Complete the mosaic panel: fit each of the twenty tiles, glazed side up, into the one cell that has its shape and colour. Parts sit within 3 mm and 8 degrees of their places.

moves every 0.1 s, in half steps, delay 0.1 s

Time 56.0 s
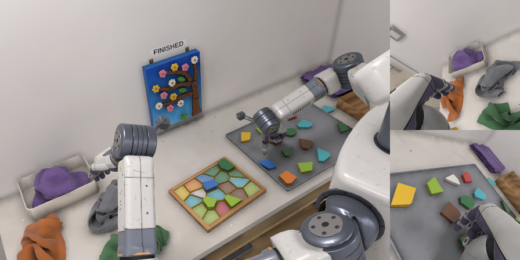C539 R570740514499600501550500587042t515507625i515586626m506543574r490540566l479539560e631660512 L450668404500600500579500438096t515512623i521394624m504394625r488393622l472396602e476663318

R610500538498490499500
R611502536498490499500
R605504534500488500500
R598512534500488500500
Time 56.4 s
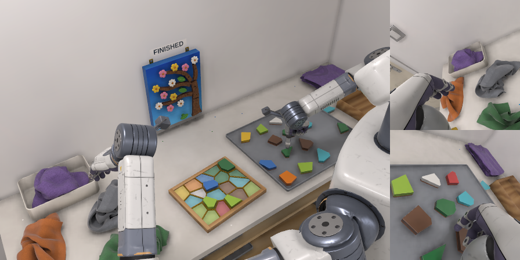C539 R592740522499600500543500590042t515507625i515586626m506543574r490540566l479539560e655655508 L450668404500600500579500438096t515512623i521394624m504394625r488393622l472396602e476663318

R582518528500490500500
R556524519500490500500
R528522509500490500500
R510514503
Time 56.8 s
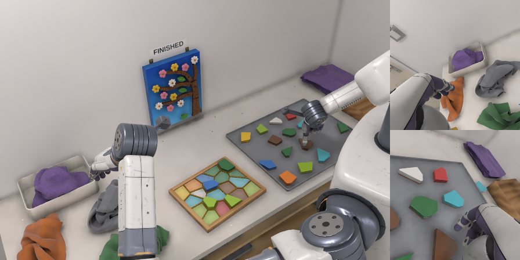C539 R604744526499600499536501593042t515507625i515586626m506543574r490540566l479539560e666652503 L450667404500600500579500438096t515512623i521394624m504394625r488393622l472396602e476663318

R502506501
hold
hold
hold
R500516500503500500500
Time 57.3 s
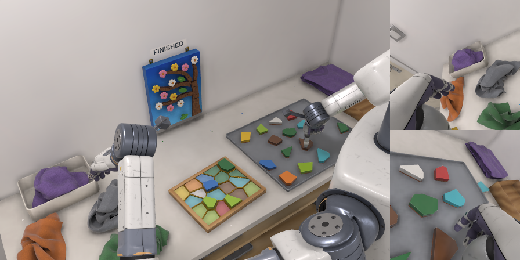C539 R605745526500600499535501594042t515507625i515586626m506543574r490540566l479539560e666652503 L450668404500600500579500438096t515512623i521394624m504394625r488393622l472396602e476663318

R499532502
R498536499e476508512
R499526502
hold
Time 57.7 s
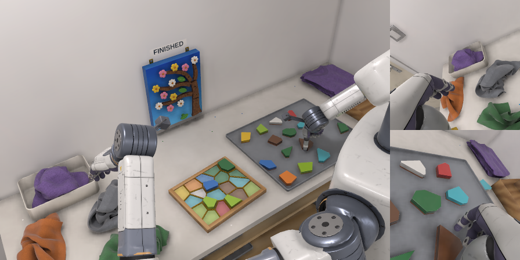C539 R604750526500600501535500594042t515507625i515586626m506543574r490540566l479539560e662654505 L450667404500600500579500438096t515512623i521394624m504394625r488393622l472396602e476663318

hold
hold
Rt500502500i500496500
hold
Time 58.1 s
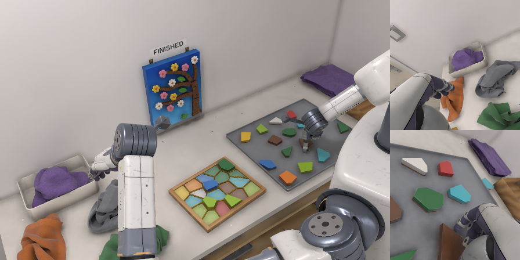C539 R604751526500600501535499594042t515507625i515586626m506543574r490540566l479539560e662654505 L450667404500600500579500438096t515512623i521394624m504394625r488393622l472396602e476663318

Rt500502500
Rt500502500i500496500
Rt500502500i500496500
R500502500t500502500i500495500
Rt500503500i500495500
